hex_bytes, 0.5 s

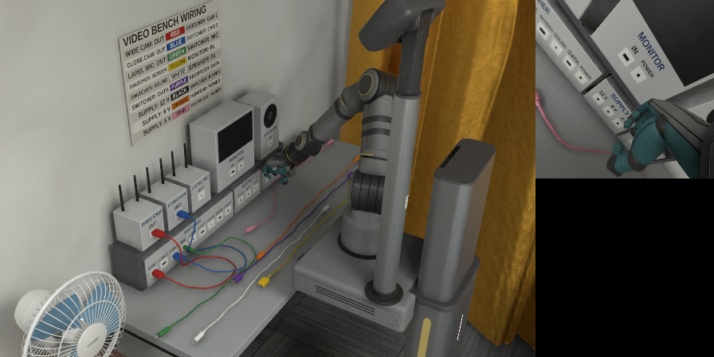R 20 1064 1735, -2 99 16, -83 -11 55, 17, tips 13 17 91, 14 57 92, 6 36 62. Base. Camera 1174, 0 52 85, 100 0 0

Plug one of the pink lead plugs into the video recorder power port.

5F882A9817DB4436CDD6980880B7F77FB7E57FF800800800800800800
